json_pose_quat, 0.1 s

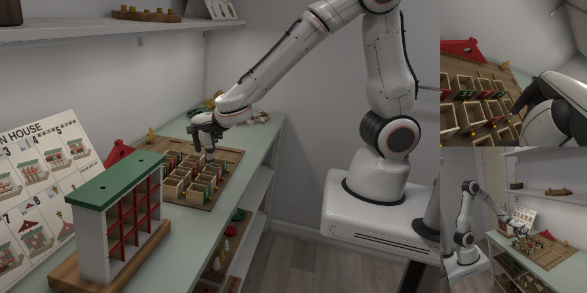R 579 8 983, 9 -27 -96, 69 -68 25, 33, tips 21 28 176, 21 105 178, 9 62 105, -14 57 94, -30 55 84. Base. Camera 232 948 1427, 27 -88 -38, -94 -32 7
{"arm": {"position": [0.579, 0.008, 0.983], "rotation": [0.142, 0.916, 0.375, -0.010], "gripper": 0.033, "thumb": [0.021, 0.028, 0.176], "index": [0.021, 0.105, 0.178], "middle": [0.009, 0.062, 0.105], "ring": [-0.014, 0.057, 0.094], "little": [-0.030, 0.055, 0.084]}, "base": [0.000, 0.000, 0.000]}

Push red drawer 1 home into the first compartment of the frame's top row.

{"arm": {"position": [0.591, -0.017, 0.977], "rotation": [0.082, 0.966, 0.223, 0.105], "thumb": [0.021, 0.029, 0.176], "middle": [0.009, 0.062, 0.106], "little": [-0.030, 0.055, 0.083]}}
